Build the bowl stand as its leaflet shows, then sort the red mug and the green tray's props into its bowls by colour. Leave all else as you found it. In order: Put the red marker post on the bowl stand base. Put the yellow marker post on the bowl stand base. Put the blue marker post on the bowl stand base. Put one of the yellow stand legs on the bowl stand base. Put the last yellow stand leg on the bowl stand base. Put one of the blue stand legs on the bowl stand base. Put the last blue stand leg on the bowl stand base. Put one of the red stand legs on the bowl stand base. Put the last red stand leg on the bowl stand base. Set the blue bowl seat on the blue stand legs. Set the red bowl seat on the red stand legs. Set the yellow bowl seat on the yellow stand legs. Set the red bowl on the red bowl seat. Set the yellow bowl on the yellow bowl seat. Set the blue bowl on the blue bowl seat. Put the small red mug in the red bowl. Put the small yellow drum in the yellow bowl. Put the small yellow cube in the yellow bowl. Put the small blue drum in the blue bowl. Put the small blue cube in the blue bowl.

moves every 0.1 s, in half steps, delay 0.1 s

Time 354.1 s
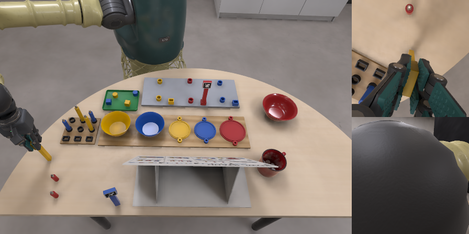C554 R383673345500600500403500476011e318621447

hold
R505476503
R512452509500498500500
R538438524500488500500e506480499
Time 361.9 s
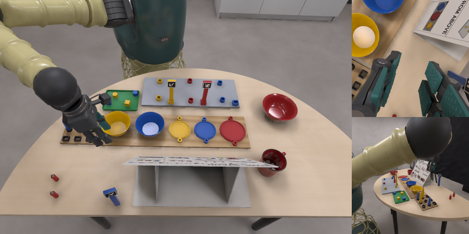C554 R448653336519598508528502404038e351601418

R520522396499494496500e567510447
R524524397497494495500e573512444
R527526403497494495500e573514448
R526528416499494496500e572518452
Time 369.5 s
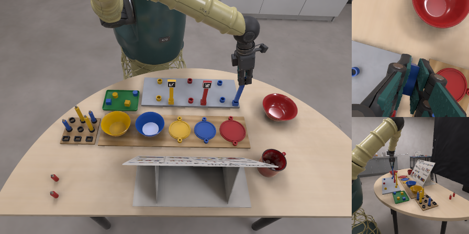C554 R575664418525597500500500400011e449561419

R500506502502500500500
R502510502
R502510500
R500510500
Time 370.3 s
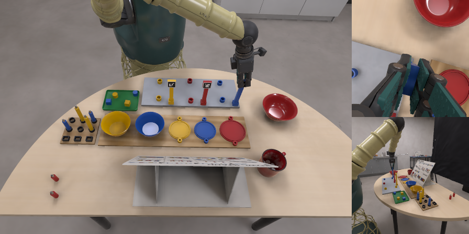C554 R576668418526597501500501400011e450563418

R500510502
R500512500
R500512500e502508492
R500508500
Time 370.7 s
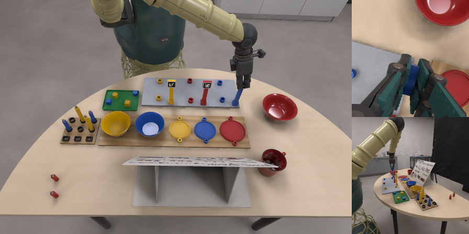C554 R576671418525597501500501400011e451563417

hold
hold
R500502500500500500517
hold
hold
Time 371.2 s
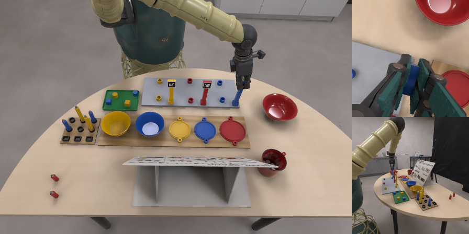C554 R575671418526597501500501400019e451564417

hold
hold
hold
R496474499
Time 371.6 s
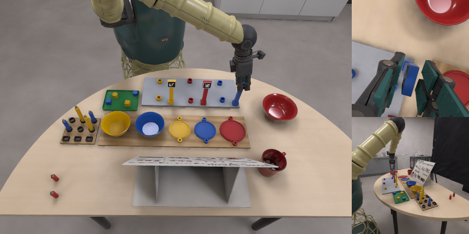C554 R576671418525597501500501400028e451564417

R486448497
R459434493500500502500
R433438488e423480506
R412450479501500504500e408488501
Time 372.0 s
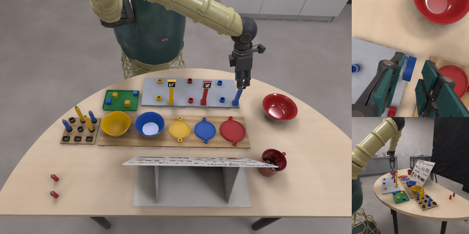C554 R570661417525597500500500400028e440559419

R401464475501500506500e403492502
R397478476501500506500e405496502
R396484478501500506500e405500504
R395492475501500506500e407504505
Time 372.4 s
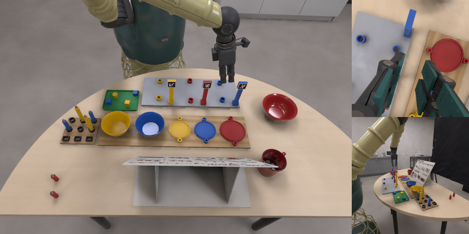C554 R549653411522598501500501400028e419558420

R393498473501500506503e404508508
R393500475500500508500e408512509
R393502475498500508500e408514511
R395504475499500506500e409516513
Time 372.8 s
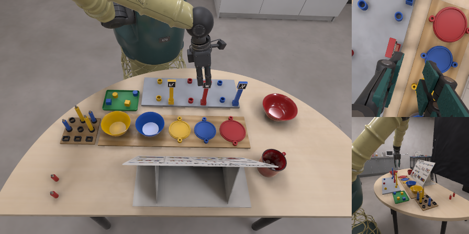C554 R526653406518598501500501400031e398561422

R395508475501500506500e411520516
R393508475500500508500e411526516
R395510475500500508500e412528518
R395512475501500506503e414530520
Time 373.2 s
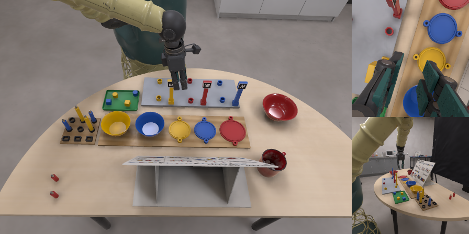C554 R503654400515599500500500400031e377566425

R395512475501500506500e415534523
R395514475500500508500e417536525
R395514475498500508500e419542526
R395516475498500508500e420544528
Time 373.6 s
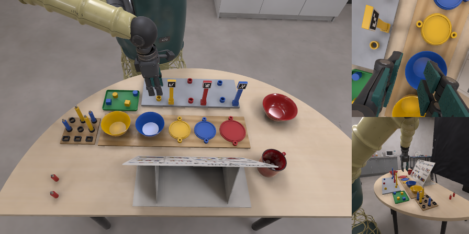C554 R480656395511599501500501400034e358575430

R395518475500500508500e422548528
R397520476e426552529
R397520476501500506500e428554532
R397520476500500508500e430556532
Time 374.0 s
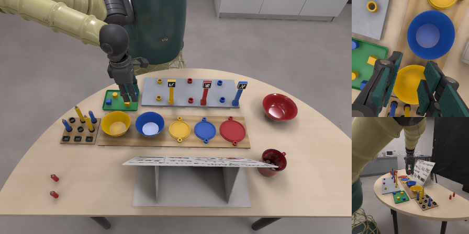C554 R457660389508600501500501400034e341587437

R397522476498502508500e436562531
R395524475498502508500e436568533
R397526476500500508500e435588527
R403526477e439614518
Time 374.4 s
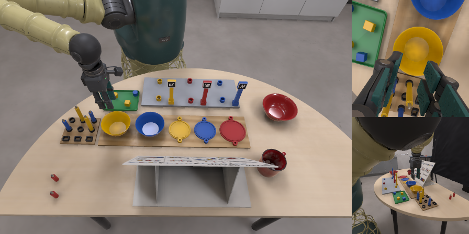C554 R435665384504600500500500400034e326604444

R412528479501500506500e448612515
R434526484499500506500e466578513
R459520489499500506500
R482510496
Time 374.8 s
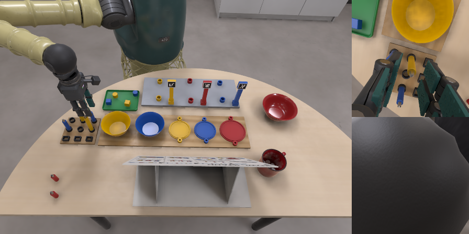C554 R418670380501600500500500400034e318622447

hold
hold
R500500500
hold
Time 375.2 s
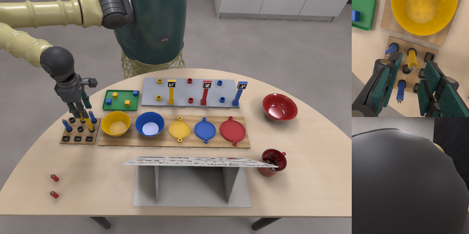C554 R417671380500600500500500400034e317622447

hold
R505512497
R505528495
R503540497
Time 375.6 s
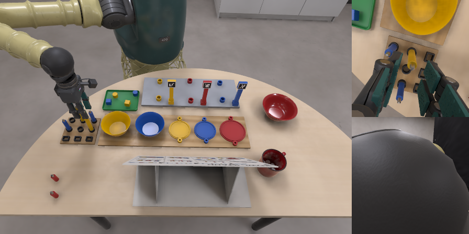C554 R417673379499600500500500400034e318622447

R502542498
R502536500
R502528500
R500518502
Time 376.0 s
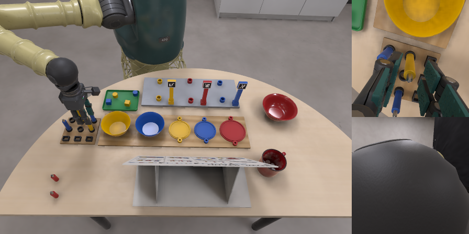C554 R417682378499600500500500400034e318624446

R500508502
R500502502
hold
R502500500500500500466
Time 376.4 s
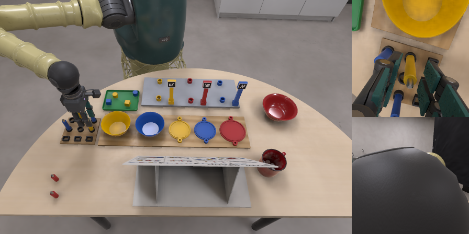C554 R417683379500600500500500400034e317625446

hold
hold
R500498500
hold
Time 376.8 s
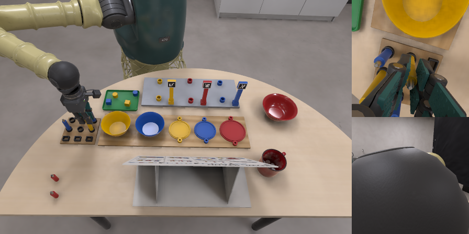C554 R417684379500600500500500400011e317625446

hold
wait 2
R502480502
R503458503
R516436512
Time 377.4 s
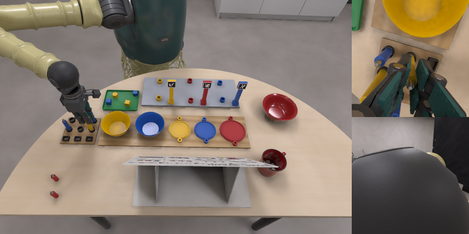C554 R417681379500600500500500400011e318623447

R534426524
R558434537e526444485
R576454547e536438477
R585474553e540434476
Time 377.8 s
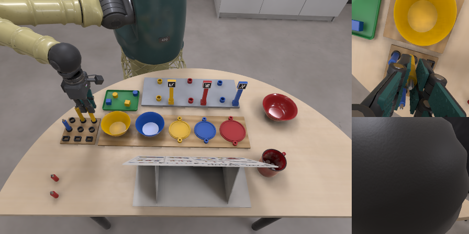C554 R426667385499600500500500400011e323612444

R588484556e544434475
R588492556e549436472
R589498554e556438469
R589504554e560438470
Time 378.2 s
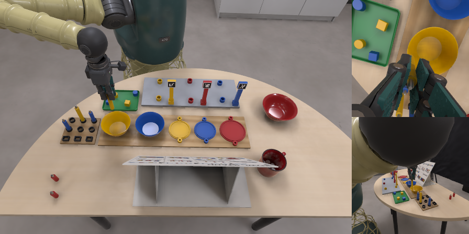C554 R445664397499600500500500400011e334597437

R588508556e566440469
R590510556e573442466
R590514556e579444466
R586520555e583448467
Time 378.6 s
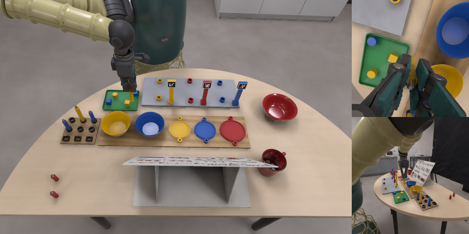C554 R464666409498600500500500400011e351583430

R585522553e587452466
R577528549e585462467
R566532543e578472470
R547534529e557488473
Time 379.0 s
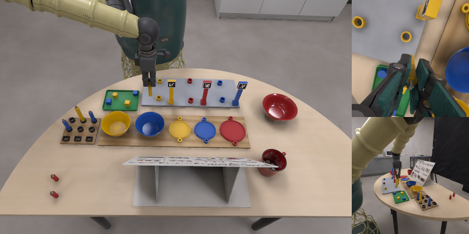C554 R481672420498600500500500400011e370573423

R524532513
R507520504
hold
hold
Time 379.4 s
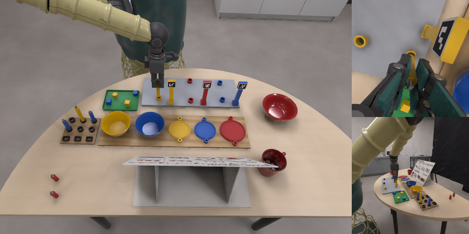C554 R486677423499600501500501400011e374573421

hold
R500504500
R500510502
R500512502
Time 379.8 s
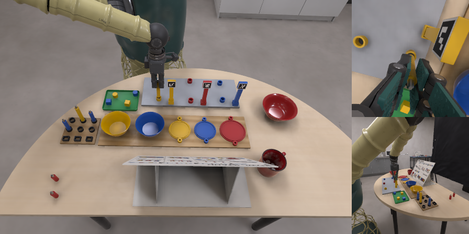C554 R486678423499600501500501400011e375573420

R500510500
R502510500
R502512500
R500514500500500500500
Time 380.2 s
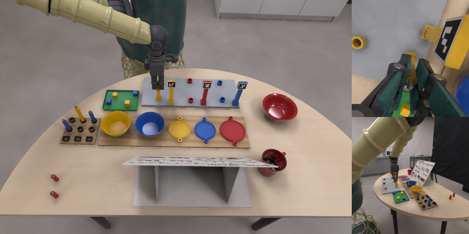C554 R486680423500600500500500400011e375574420

R500510500
R500510500
R500508502
hold
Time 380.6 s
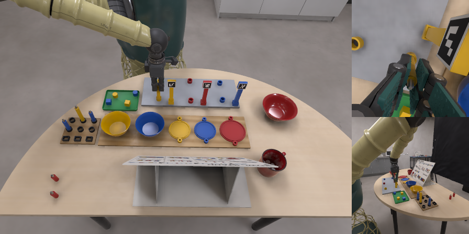C554 R486683423500600500500500400011e376574419

hold
R500500500500500500517
hold
hold
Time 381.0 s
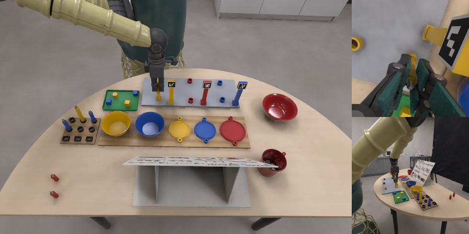C554 R486683423500600500500500400027e376574419

hold
hold
hold
hold
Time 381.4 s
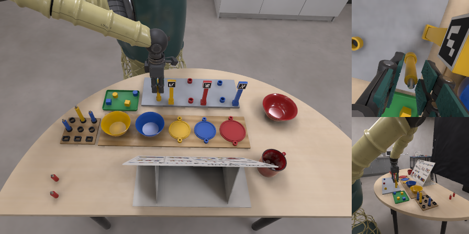C554 R486683423500600500500500400028e376574419

hold
R498474500e488500508
R493446496500498500500e471496520
R472426490500496498500e441502536
R451422481500494498500e415516543
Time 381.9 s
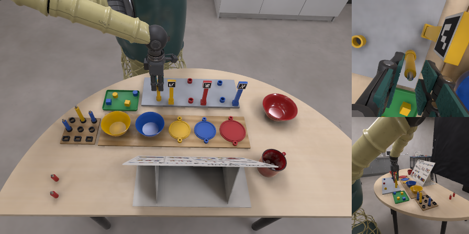C554 R484675422500600500501500400028e369574423

R426434472500492498500e396538545
R411452465500490498504e388558546
R404468463501488496500e388574546
R400480460501488496503e394584545
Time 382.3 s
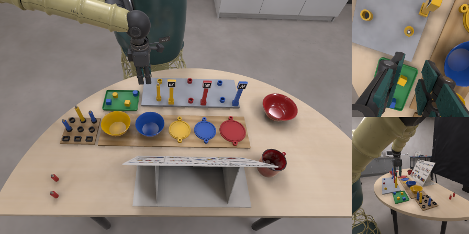C554 R468662415504600500507500400032e345587433

R400490460500488498500e403592543
R396498459500488498500
R396504461500488498500
R398508462500488498500
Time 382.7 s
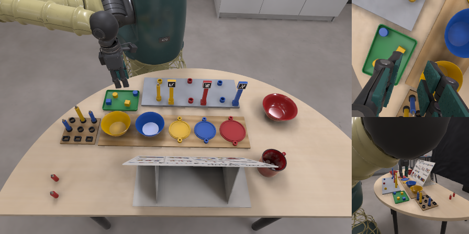C554 R446660407508600502516500401034e324608444

R400512460500488498500e439622536
R400516460500488498500e450624534
R396520459500488498500
R400522462500488500500
